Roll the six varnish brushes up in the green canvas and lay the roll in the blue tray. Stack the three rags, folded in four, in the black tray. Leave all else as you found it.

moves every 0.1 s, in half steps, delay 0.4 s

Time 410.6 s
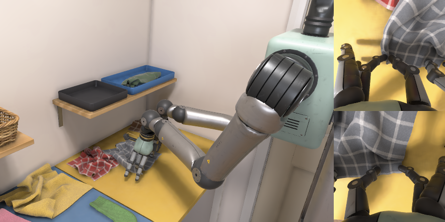C524 R502681536487599505542501591040t500470645i523602629m500528647r477602629e595623503 L488678505485598510533496594000t500506645i523412641m500488647r477422645e544623423

hold
hold
hold
Rt500504500m500497501
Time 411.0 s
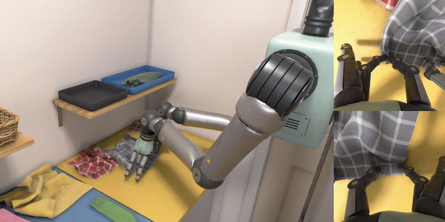C524 R502683536487599505542501591040t500470645i523602629m500528646r477602629e595623503 L488678505485598510533496594000t500506645i523412641m500488647r477422645e544623423

Rt500506500m500496501
hold
Rt500506500m500495500
Rt500506500m500495500
Rt500506500m500495500
Rt500506500m500495500
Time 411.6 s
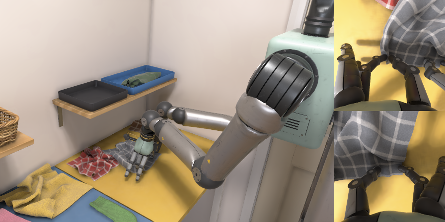C524 R502683536487599505542501591035t500474645i523602629m500526647r477602629e595623503 L488678505485598510533496594000t500506645i523412641m500488647r477422645e544623423

Rt500506500
Rt500506500m500496501
Rt500506500m500496501
Rt500506499m500496500
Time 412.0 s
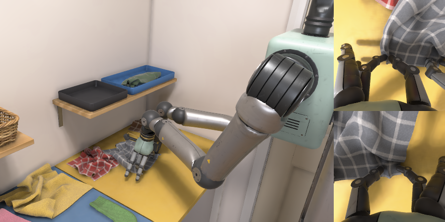C524 R502683536487599505542501591024t500480645i523602629m500522646r477602629e595623503 L488678505485598510533496594000t500506645i523412641m500488647r477422645e544623423

Rt500506500m500495500
Rt500506500m500495500
Rt500505500
Rt500506500m500495500
